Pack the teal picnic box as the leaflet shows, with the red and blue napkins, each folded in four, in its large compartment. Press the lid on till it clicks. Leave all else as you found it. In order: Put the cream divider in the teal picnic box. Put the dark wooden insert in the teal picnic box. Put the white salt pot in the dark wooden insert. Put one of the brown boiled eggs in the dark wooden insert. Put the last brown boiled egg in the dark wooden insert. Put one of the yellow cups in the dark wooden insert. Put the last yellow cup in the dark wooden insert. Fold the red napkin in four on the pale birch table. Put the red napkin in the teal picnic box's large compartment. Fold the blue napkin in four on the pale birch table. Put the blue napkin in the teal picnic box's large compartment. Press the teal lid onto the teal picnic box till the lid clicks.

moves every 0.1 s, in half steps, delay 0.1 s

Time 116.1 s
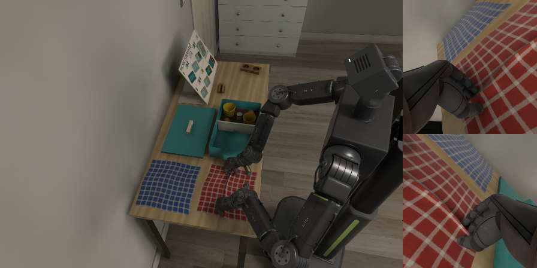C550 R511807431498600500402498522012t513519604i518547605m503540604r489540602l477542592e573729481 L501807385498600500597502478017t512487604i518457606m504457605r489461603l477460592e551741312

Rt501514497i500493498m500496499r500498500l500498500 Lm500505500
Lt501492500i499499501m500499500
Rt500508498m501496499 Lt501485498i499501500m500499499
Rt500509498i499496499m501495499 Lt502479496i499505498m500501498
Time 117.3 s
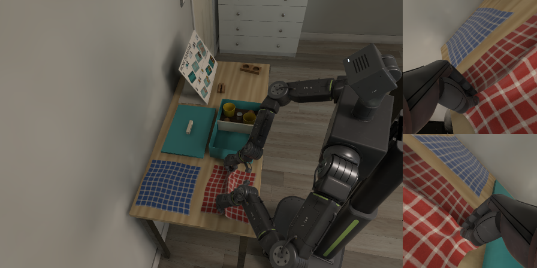C550 R511800431498600501403498522000t514530603i517541605m504537605r489538602l477540592e572725484 L501800385498600500598502478000t512472603i515460604m503463605r489462603l477460592e550737310

L502496500
hold
Rt500512496
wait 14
R510478500 L510478500
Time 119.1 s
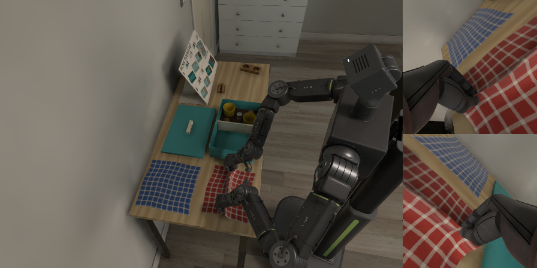C550 R511799431498600501403498522000t514530603i518541605m504537605r489538602l477540592e572725484 L501799385498600500597502478000t512472603i515461604m503463605r489462603l477460592e550737310

R518456497e497472514 L520456497
R530428495e497456524 L530428495
R538410491e495446524 L538410495
R542400490e497440526 L540398493
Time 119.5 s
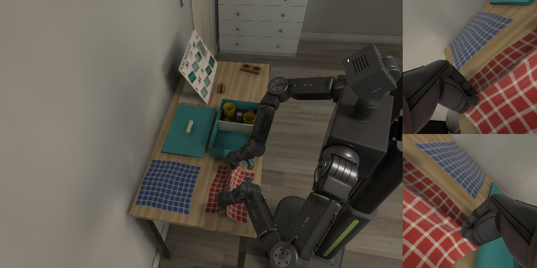C550 R514792430498600500403498522000t514530603i518541605m504537605r489538602l477540592e572721487 L503792384498600500597502478000t512472603i515461604m503463605r489462603l477460592e549734308

R536404491e495434518 L538402493
R508444498e492454502 L510444500
R476494507 L476494507
R450536512 L450538514
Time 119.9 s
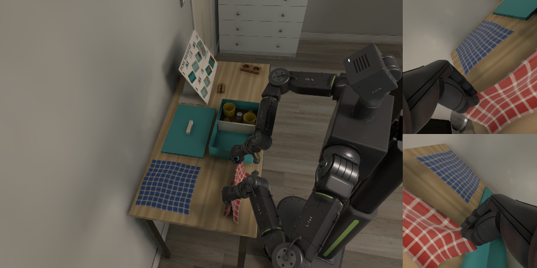C550 R518779429498600501403497522000t514530603i518541605m504537605r489538602l477540592e571712490 L507779383498600500597502478000t512472603i515461604m503463605r489462603l477460592e549725304

R439560516 L437560516
R437570516 L435570516
R437572516 L437572516
R439574516e500560458 L439574516
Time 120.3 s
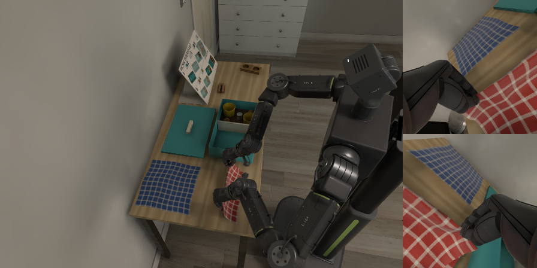C550 R508789431499600501403499522000t514530603i518541605m504537605r489538602l477540592e570716486 L497789386499600500598501478000t512472603i515461604m503463605r489462603l477460592e547732309

R439576516e506576452 L439576516
R439572516e512582448 L439572516
R439562516e514580441 L439562516
R445548516e512564440 L442546514
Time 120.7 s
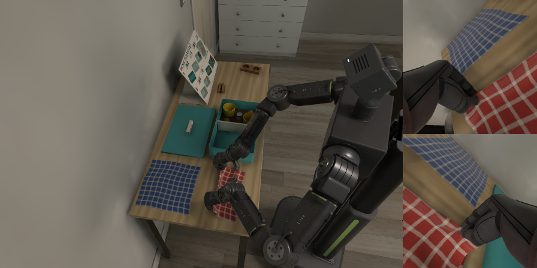C550 R497800433499600500402499522000t514530603i518541605m504537605r489538602l477540592e571726479 L487801388499600500597501478000t512472603i515461604m503463605r489462603l477460592e546741316

R453532516e508546442 L450530512
R464518511t500507498i500498499m499503500r500505500l499504500e504530452 L462514509t501492498i502504498m500497500r499495500l499496500
R474506509t499498500i500509501m499513501r499511501l497515501e503518464 L472504507t501501500i502493501m500487501r499489500l498489501
R480500509t499491501i500515501m499518502r500517500l498519501e501512472 L478496507t500507501i502483502m500481502r500483500l500482500
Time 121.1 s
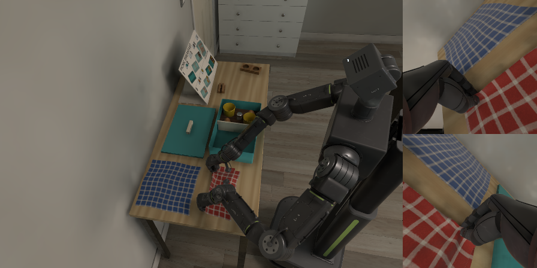C550 R489806435499600500402499522000t514530603i518542605m504539605r489541602l477542592e572735470 L479806390499600500597501478000t513472603i516460604m503461605r489459602l476458592e544744322

R482496505t499489501i500516500m500513500r500512500l501514500e499506474 L482494507t500509501i501484501m500487500r500488500l500486500
R484496505m500510500r501507499l502506499e497502474 L484494507t500507501i501487500m501490500r501492500
R486494505t500497500i500504499r501505500l502503499 L484494505t500503500i501495499r501495500l501495499
R486494505i500501500r500504500 L484494505
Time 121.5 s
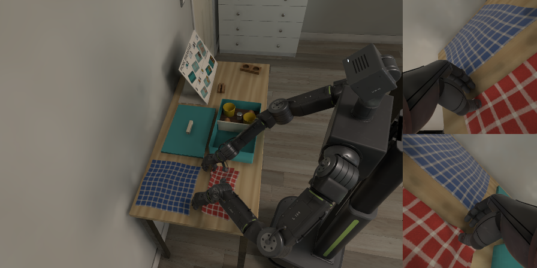C550 R486805436498600500402498522023t513521604i518558605m503556605r489555602l476558592e572736466 L475805391498600500597502478023t513479604i517443605m503444605r489444602l476442592e542745325

R486494507r500503500 L484494505
R490494504
R496496502 L494496502
hold
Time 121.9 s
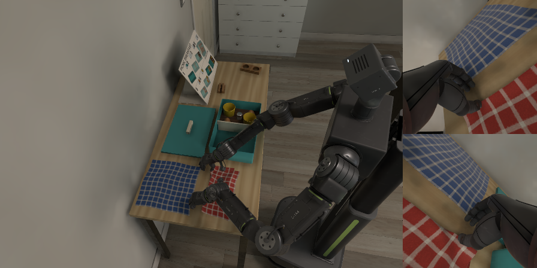C550 R483805437498600501402498522025t513521604i518558605m503558606r490559602l477560592e571735463 L473805391498600500598502478025t513480604i518442605m504442606r490442602l477440591e541745326

hold
hold
R504474500t500497501i500503500m500503500r500503500l500503500 L504478500t500503501i500496501m500497500r500496500l500497500
R506452500500496500500t500492501i500507500m500508500r500508500l500508500 L504458502500504500500t500507501i500492501m500493500r500492500l500494500
R516444495500484500500t500493500i500507500r500507500 L508446502500514500500t500506500l500494500
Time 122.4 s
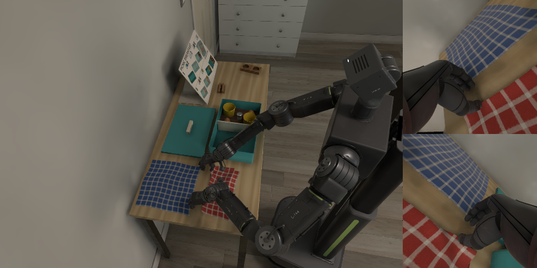C550 R483804437498600501403498522026t513520604i518559606m503558606r490559602l477561592e571735463 L473804391498600500597502478027t513481604i518441605m504441606r490441602l477439591e541745326

R530452491500468500500 L512450504500524500500l500496500
R540470487500458500500 L516464503500534500500l500498500
R543482482500452500500 L518480503500540500500t500501500
R545492480498450500500e514494554 L518490505502544500500
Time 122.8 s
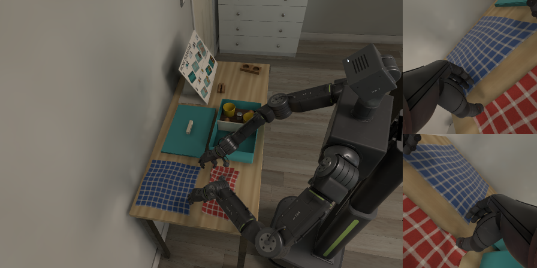C550 R486797436498600501400498509040t513513604i518566606m503566606r490566602l477568592e572733473 L474797392498600500595502468039t512486604i518434606m504435606r490434602l477433591e540741323

R545496480498448500500 L518496505502546500500
R545498480498448498500 L520496505502546500500
R547498482500448498500 L520498505500546500500
R545498482500448500500 L520496505500546500500
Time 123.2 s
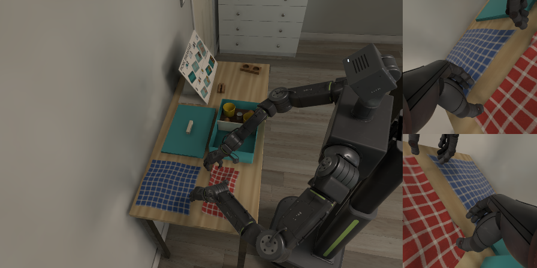C550 R493796432498600500402498482040t513513604i518566606m503566606r490566602l477568592e574732482 L476796392498600501584502445040t512487604i518434606m504435606r490434602l477433591e540737319

R545498482500448500500 L518496505500546500500
R545498480498448500500 L518496505502544500500
R545498480498448498500 L518498503502544500500
R545498480498448498500 L520498503500546500500
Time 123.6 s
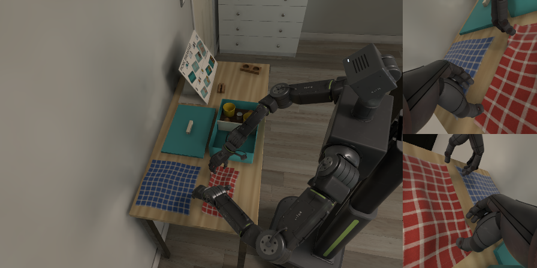C550 R500796429498600500411498455040t513513604i518566606m503566606r490566602l477568592e576731487 L479796393499600501567502426040t512487604i518434606m504435606r490434602l477433591e539733318

R545498480500448500500 L520498505500546500500e490486502
R545498480500448500500 L520496507500546500500
R543498478498448500500 L521498513500546500500
R537500467498448500500 L521500527500546500500
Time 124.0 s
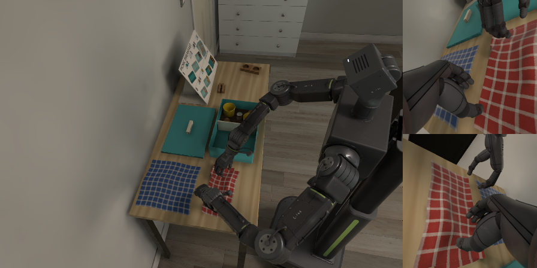C550 R506796426498600499427498431040t513513604i518566606m503566606r490566602l477568592e577729490 L482796394499600502546502411040t512487604i518434606m504435606r490434602l477433591e538731317

R526502451498448500500 L524502545500546500500
R511504430500450500500 L525504567500544500500
R499506414500452500500 L525506581500540500500
R495506416500460500500 L521506577500532500500
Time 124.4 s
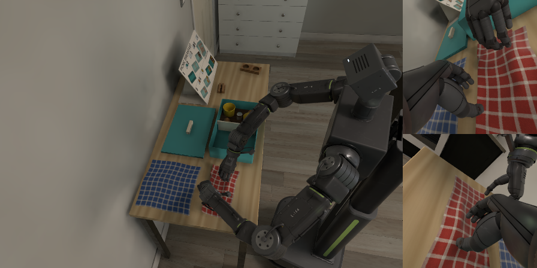C550 R511796419499600498450498413040t513513604i518566606m503566606r490566602l477568592e576731486 L485796400500600502522502403040t512487604i518434606m504435606r490434602l477433591e536733322

R493504428498470500500 L516502565500524502500
R498502454500482500500 L512500542
hold
L506498508500502500500
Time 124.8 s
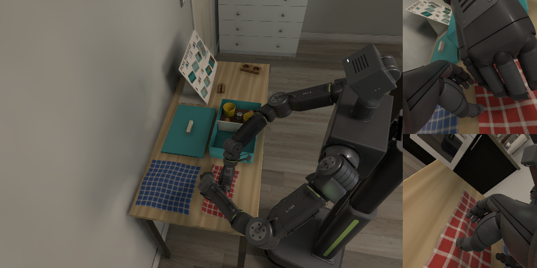C550 R509797407500600498467498406040t513513604i518566606m503566606r490566602l477568592e572734473 L488797411500600502507502400040t512487604i518434606m504435606r490434602l477433591e533737330

hold
R502498500
hold
R502506502 L502508502
R502520504 L502522504
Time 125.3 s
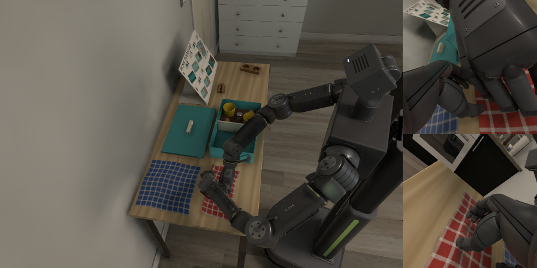C550 R509797406500600498469498405040t513513604i518566606m503566606r490566602l477568592e572734472 L488797412500600502506502400040t512487604i518434606m504435606r490434602l477433591e532737331

R502536504 L502536506
R502546504 L500544504
R502546504500502500500 L500546502
R502540502 L502540502
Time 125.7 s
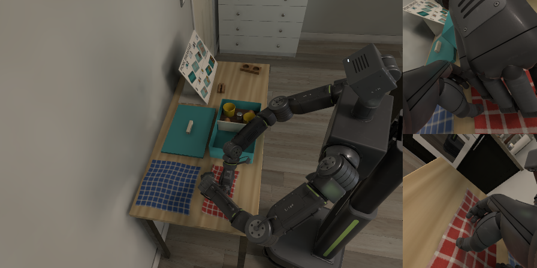C550 R509802407500600498469498405040t513513604i518566606m503566606r490566602l477568592e573736470 L488802412500600502506502400040t512487604i518434606m504435606r490434602l477433591e533740333

R502528502 L502530500
R504516502 L504516502
R504506502500500502500
hold
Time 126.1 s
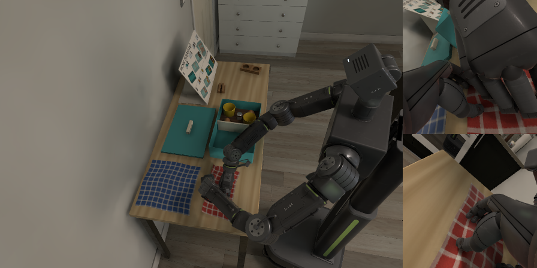C550 R509807407500600498468498405040t512513604i518566606m503565605r490566602l477568592e574739466 L488807412500600502506502400040t512487604i518434606m504435606r490434602l477433591e533742335

R502506502t501505500i500494500m501495500r500495500l500497500 L502506500t501495500i500506499m500506499r500505500l500506500
hold
Ri500494500m500495500r500495500l500497500 Li500506500r500505500l500506500
Rt500505500i500494500m500495500r500495500l500497500 Lt501495500i500504500m500504500r500506500l500506500
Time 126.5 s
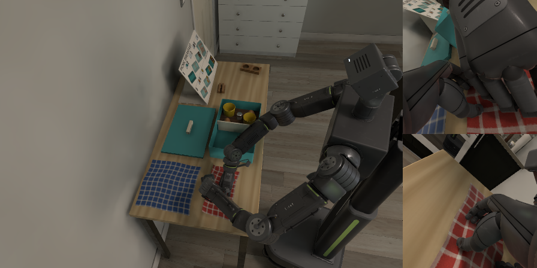C550 R509807407499600498468498405035t512514604i518561606m503563605r490563602l477566592e574739466 L488807412500600502506502400035t512487604i518439605m504439605r490437603l477437591e533742335

Ri500494500m500495500r500495500l500497500 Li500504500m500504500r500506500l500505500
Ri500494500m500495500r500495500l500496500 Lt501495500i500505500m500504500r500506500l500505500
Rt501505500i500494500m500495500r500495500l500496500 Lt501494500i500505500m500504500r500506500l500505500
Ri500494500m500495500r500495500l500496500 Li500505500m500504500r500506500l500505500
